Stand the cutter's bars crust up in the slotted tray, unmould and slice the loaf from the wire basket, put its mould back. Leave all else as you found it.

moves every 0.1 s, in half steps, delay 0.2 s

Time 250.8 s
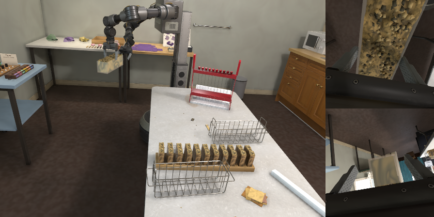C527 R416638777475560424595500469104e421580892 L399626726500600500595500469090e446533696

B439502460
L504482500 B441502462
B443502463
B446502465
B449501467
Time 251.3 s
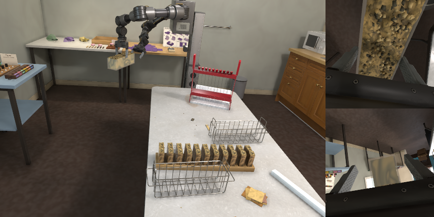C527 R443638798464560429589500455104e466580911 L418626750500600500589500455090e460533713

B451501469
B455501470
B457501471
B461501473
B463501475
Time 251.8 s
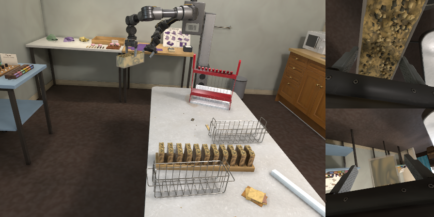C527 R466638811456560434583500444104e501580921 L436626766500600500583500445090e473533725

B467501478
R503498499 B471500482
L503484499 B475500484
L502484496 B478500485
B481500486
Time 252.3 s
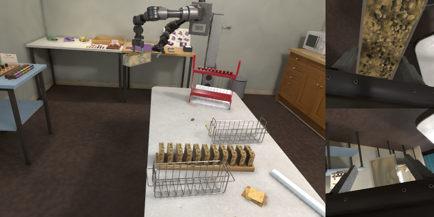C527 R482638818451560437579500438104e526580925 L449626776500600500579500438090e482533731

B484500489
B489500491
B493500493
B496500495
B499500500
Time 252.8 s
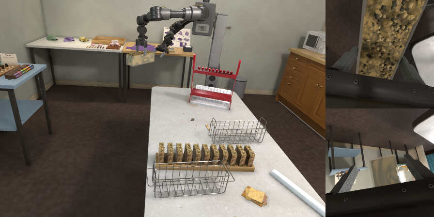C527 R489638821449560439576500435104e537580926 L455626780500600500577500436090e487533734

B502500508
B504500520
B505500532
R505498496 L505484496 B507500544
L506484494 B509501554
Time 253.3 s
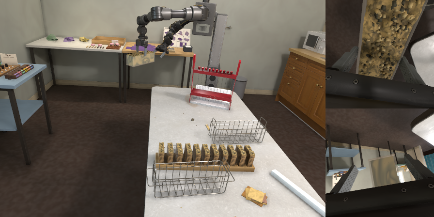C527 R488638816452560436579500439104e531580922 L455626773500600500580500439090e490533728

B511501561
B512501568
R504496500 L504482502 B513501573
B513501579
B513501581
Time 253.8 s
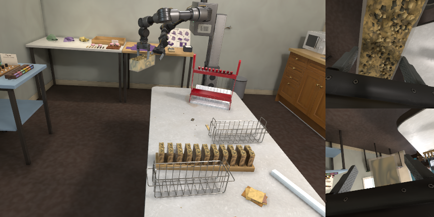C527 R486638788467560427591500459104e503580902 L464627739500600500591500459090e508533704

R506496501500498500500 B514501583
B514501581
R503498504 B513501579
B512501575
B512501570
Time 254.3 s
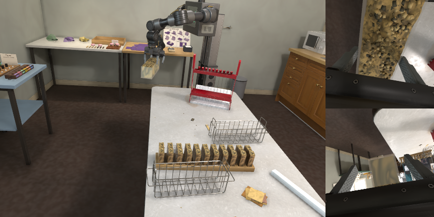C527 R493638753491561421599499488104e476580868 L486627700500600500599500488090e538533679

B511501562
B509501554
B507501545
R501496507 B505501534
L500480509 B504501523
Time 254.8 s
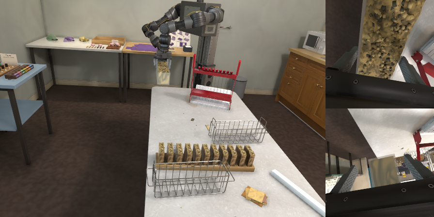C527 R505638729509561421599499511104e463580838 L511627675500600500599500511090e564533668

R500496509 B502501512
L496480507
hold
hold
R502496505499502502500
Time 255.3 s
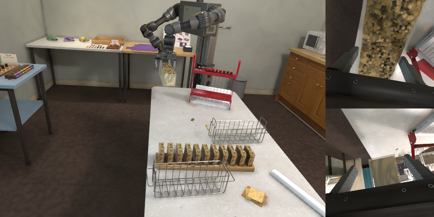C527 R507638727512561421599499514104e461580833 L514626673500600500599500513090e569533667

hold
hold
R503498504
L502482505
hold
hold
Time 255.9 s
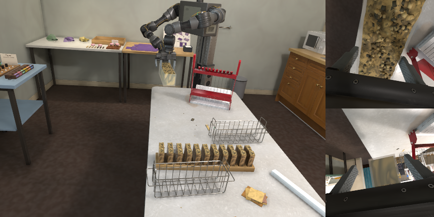C527 R507638727510561421599500513104e461580833 L514626673500600500599500514090e569533667

R487498536502494501488 L506488514500516500500 B500500500
R474500570504488502500 L510494524500532500500
R464500587505486503500 L512498532498540499500
R464500587505486503500 L512496533497536501500
R464500587505486503500 L512496533500536500500
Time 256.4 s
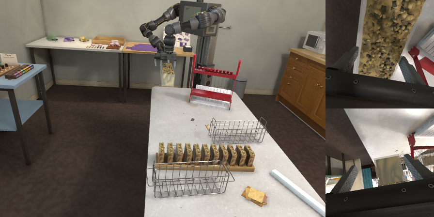C527 R503638735514562423598501518092e457576842 L515628675500600501600500498090e570534667

R467502587505486503500 L514498528500536500500
R466502584506486501500 L513500527500538500500
R465502586506484501500e482458567 L512498529500538500500
R465502586504484502500e485458565 L511496531500536500500
R464502587504486502500 L512498532500536500500
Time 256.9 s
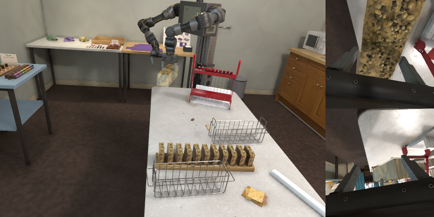C527 R494639756522566428595501530092e451568860 L518632682500600500593500464090e569535667

R465502586506486501500 L513498530500538500500
R465500586505486503500 L513498530500538500500
R466502584505486503500 L511498526497536501500e491498504
R465504586506486501500 L513500527500536500500e488498505
R462502587506484501500 L513498530501538498500e491498504
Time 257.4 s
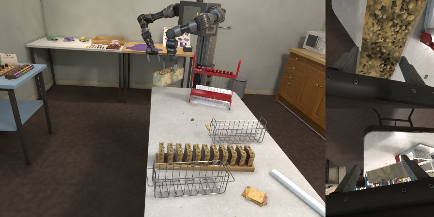C527 R485640777529570435591501542092e450558877 L520636689500600500575500434090e568536668

R465502586505484503500 L512496529500538500500e491498504
R465502586505486503500 L512498529499538502500e487498507
R468502580505488503500 L513500530500538500500e490500506
R479500552504492502500 L513498530500536500500e490500506
L513498527500538500500e490500506
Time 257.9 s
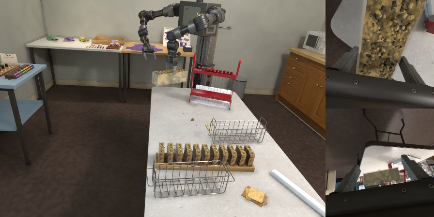C527 R475641798536573442585500553092e451550890 L523640696500600500547500412090e566538669

L513498527500538500500e490498506
L513500527500538500500e486498509
L512500529501536503500e489502508
L512500529502536501500e489502508
L511498526500538500500e485500510
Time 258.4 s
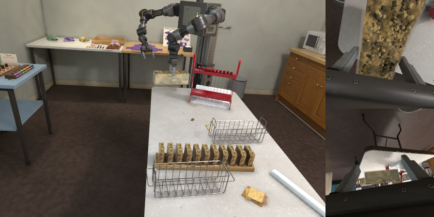C527 R473641803537574444583500555092e452549891 L526645703500600500510500401090e564540671

L509500525500538500500e485500510
L509502521500538500500e488504509
L510508519500534500500e488504509
L508526518499524502500e489520512
L508546518e488540518
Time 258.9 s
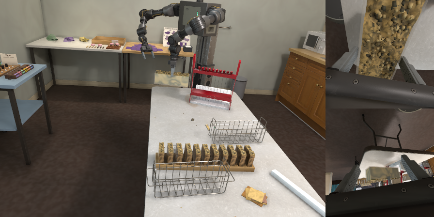C527 R473641803537574444583500555092e452549891 L528649708501600500478500402090e561542673

L507560513e492550519
L502558505500500500500e495548518
L504542502e500540513
L504520502e506528506
R503498504 L501500503e504512502
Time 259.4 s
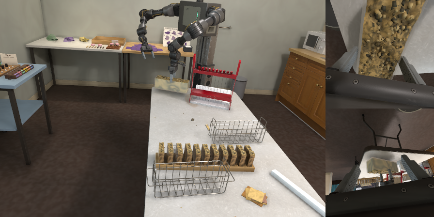C527 R473641803537574444583500555092e452549891 L529666710501600499470500405090e560555677

Le504500497
Le497494501
Le496494500
L502484501e496492500
Le496492500
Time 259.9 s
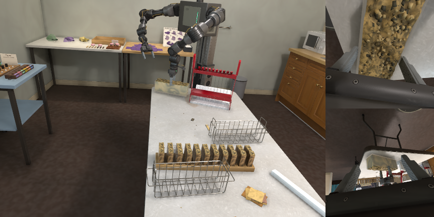C527 R473641803537574444583500555092e452549891 L529668710500600500471500404090e561557677

hold
hold
L502484501500502500500
R502500501 L501486498
L501488498
hold
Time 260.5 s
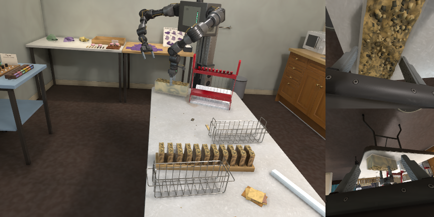C527 R473641803537574444583500555092e452549891 L529668710500600500470500405090e561557677

hold
L502490501
L501492503
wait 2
R499500502
hold
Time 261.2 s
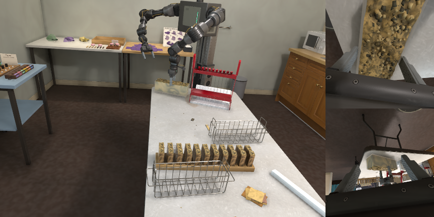C527 R473641803537574444583500555092e452549891 L529668710500600500470500405090e561557677

hold
L501484503
hold
hold
hold
L503484504
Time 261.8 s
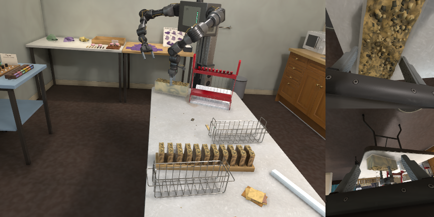C527 R473641802537574444583500555092e452549891 L529668710500600500470500405090e561557677

hold
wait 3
L501498503500500500510
L501498503500500500507
hold
R500500500
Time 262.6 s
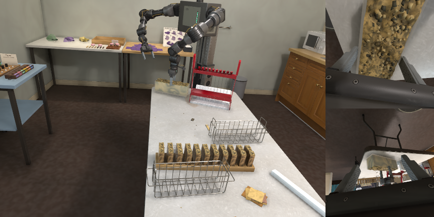C527 R473641803537574444583500555092e452549891 L529668710500600500470500405091e561557677

L502498496
L502486496
L501482498
L502488501
hold
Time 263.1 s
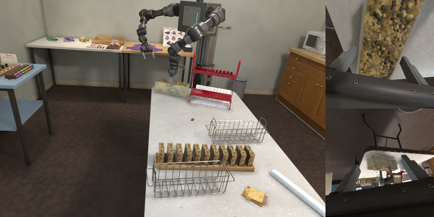C527 R473641803537574444583500555092e452549891 L529666710500600500470500405097e561556677

hold
L498500499
L498500499499500502479
L500498500
L502498501500500500500
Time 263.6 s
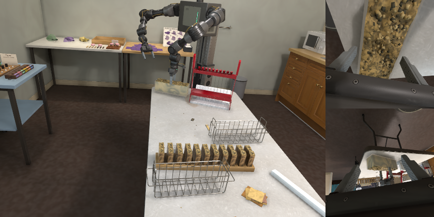C527 R473641803537574444583500555092e452549891 L529665710500600500470500405097e561556676

hold
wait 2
L500500500500500500497
L500506500
L500512500
L500516500
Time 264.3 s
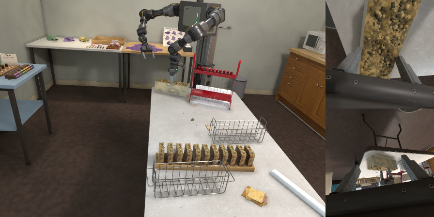C527 R473641803537574444583500555092e452549891 L529665710500600500470500405078e561556677

L500520500
L500526500
L500530500
hold
hold
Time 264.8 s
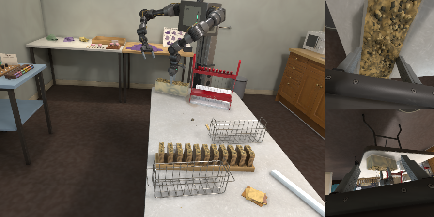C527 R474641803537574444583501555092e452549891 L529666710500600500470500405078e561556677

L501536498497500501500
L499538497495500502510
L500540500495500502504
L502540501495500502508
L501540503
L501540503495500502509
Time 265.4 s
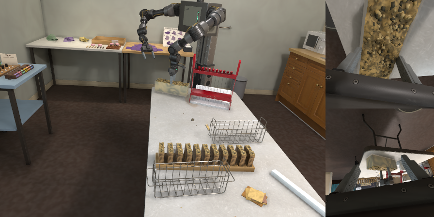C527 R474641803537574444583501555092e452550891 L529666710500600500470500405085e561556677

L502540505
L502540505495500502507
L502538508
L502538505495500502505
L501538503
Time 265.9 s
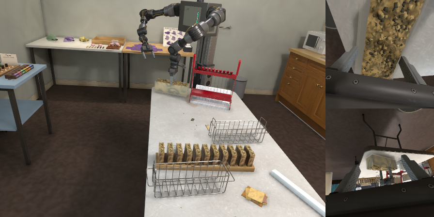C527 R474641803537574444583501555092e452550891 L530666712500600499470499405094e560557677

L501538503
hold
hold
hold
L499536497497498501492
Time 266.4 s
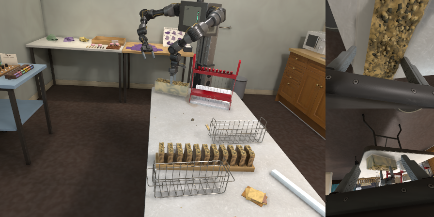C527 R474641803537574444583501555092e452549891 L530666713499600498470498405099e560557678

L498536492500498500484
L496536486
L496538486502498501479
L498538495500498500500
L499540497503498499500
L499540497505498498500
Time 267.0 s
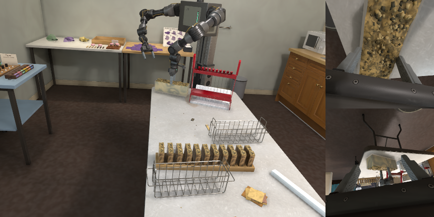C527 R474641803537574444583501555092e452549891 L529666710500600500470500405078e561556677

L499540497508500498504
L500540496511500497500
L498540495511500497508
L498540495
L498540492511500497506
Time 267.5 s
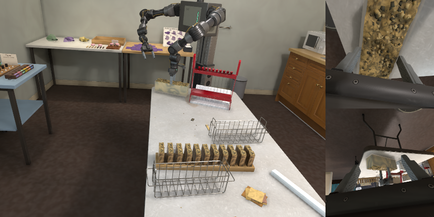C527 R474641804536574444583501555092e452549891 L529666710500600501470501405084e562556677

L497540489
L498538487511500497505
L498538487
L497538489511500497505
L498538492
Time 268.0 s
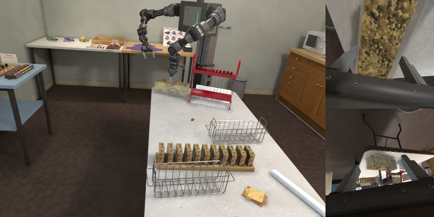C527 R474641804537574444583501555092e452549891 L528666708500600502470502405095e562556676

L498536495
L499536493
hold
hold
L501536498505500498492
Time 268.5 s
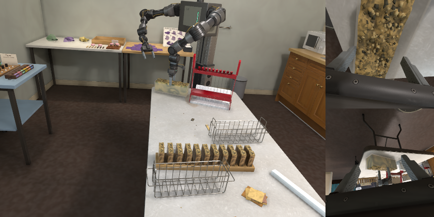C527 R474641804537574444583501555092e452549891 L528666708501600502470503405100e562556676

L502536505505500498484
L503538506504500500500
L502538501503500499494
L501530503503500499500
L502520501500500500500
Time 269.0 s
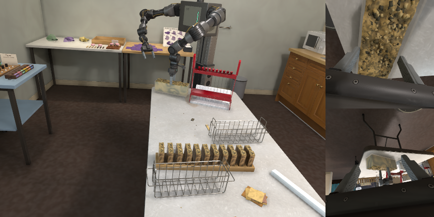C527 R474641804536574444583501555092e452549891 L529666710500600500470500405081e562556676

L502508501
L502498501
L501494503499500502500
hold
L502500501500500500500
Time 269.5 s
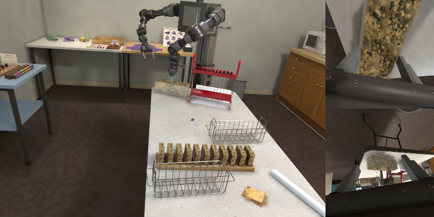C527 R473641803537574444583500555092e452549891 L529665710500600500470500405080e562556676

L503502499
hold
L500502500500500500526
hold
hold
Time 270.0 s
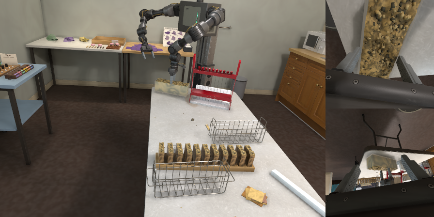C527 R473641803537574444583500555092e452549891 L529665710500600500470500405082e562556676

hold
hold
hold
L500514500
L500536500
L502554501
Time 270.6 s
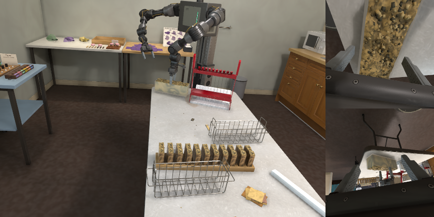C527 R473641803537574444583500555092e452549891 L529666710500600500470500405106e562556676

L502562501
L501562498
L499562497
L500548500e493530521
L502526501
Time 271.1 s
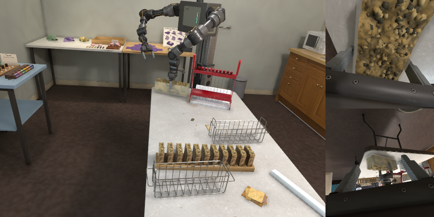C527 R473641803537574444583500555092e452549891 L529680710500600500470500405106e562567681

L500506500
hold
hold
hold
hold
L498502499
